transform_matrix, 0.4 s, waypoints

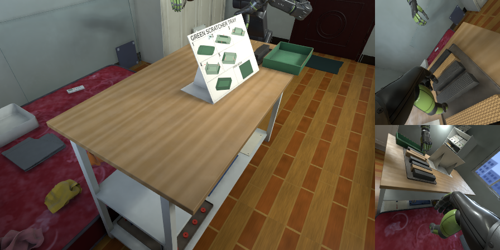R 378 -399 926, 10 13 -99, 69 70 16, 36, tips 15 21 124, 21 72 125, 4 72 125, -12 73 122, -27 74 109. L 518 107 904, 31 -2 -95, 3 100 -1, 38, tips 15 -9 125, 15 -81 125, 6 -44 74, -10 -40 66, -21 -39 59. Base. Camera 1966 592 1384, -67 -39 -63, -50 87 0
right matrix: -0.716 0.691 0.101 0.378 0.698 0.704 0.131 -0.399 0.019 0.165 -0.986 0.926; gripper: 0.036; thumb: 0.015 0.021 0.124; index: 0.021 0.072 0.125; middle: 0.004 0.072 0.125; ring: -0.012 0.073 0.122; little: -0.027 0.074 0.109
left matrix: -0.950 0.029 0.311 0.518 0.024 1.000 -0.018 0.107 -0.312 -0.009 -0.950 0.904; gripper: 0.038; thumb: 0.015 -0.009 0.125; index: 0.015 -0.081 0.125; middle: 0.006 -0.044 0.074; ring: -0.010 -0.040 0.066; little: -0.021 -0.039 0.059
base: 0.000 0.000 0.000

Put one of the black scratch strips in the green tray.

right matrix: -0.716 0.690 0.101 0.378 0.698 0.704 0.131 -0.399 0.019 0.164 -0.986 0.926; thumb: 0.015 0.020 0.124; index: 0.021 0.073 0.125
left matrix: -0.946 0.057 0.318 0.526 0.051 0.998 -0.025 0.098 -0.319 -0.008 -0.948 0.880; gripper: 0.034; thumb: 0.015 -0.014 0.124; index: 0.015 -0.076 0.125
